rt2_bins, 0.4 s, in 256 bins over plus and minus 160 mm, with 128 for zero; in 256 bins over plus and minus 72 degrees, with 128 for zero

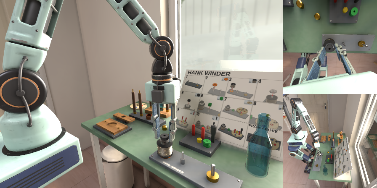R 332 -232 879, 1 0 -100, 18 -98 0, 39. Base. Camera -71 -485 1157, 73 62 -27, 63 -77 -8

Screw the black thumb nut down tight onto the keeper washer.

0 128 128 128 127 128 214 182 128 128 128
